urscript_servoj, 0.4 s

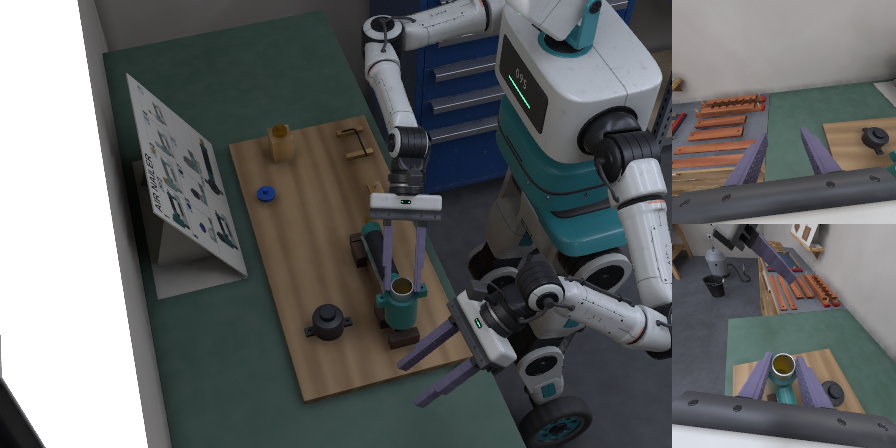R joints 90 -1 -90 83 -107 44 22, 473 263 181, 26 69 -67, 94 -35 1, 43. L joints 9 63 20 113 59 -77 -166, 531 491 233, 77 4 -64, 6 -100 0, 60. Torso joints 393. Base. Camera 817 1167 1487, -16 -63 -76, -96 27 -3
servoj([1.5667, -0.0258, -1.5759, 1.4559, -1.8624, 0.7688, 0.3836]) # right
rq_move(170) # right
servoj([0.1500, 1.1011, 0.3565, 1.9662, 1.0304, -1.3472, -2.8933]) # left
rq_move(135) # left
set_torso([0.393])
set_base([0.000, 0.000, 0.0000])

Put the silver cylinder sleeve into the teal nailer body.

servoj([1.5537, -0.0257, -1.5856, 1.4559, -1.8788, 0.7577, 0.3885]) # right
rq_move(144) # right
set_base([0.000, 0.000, -0.0001])
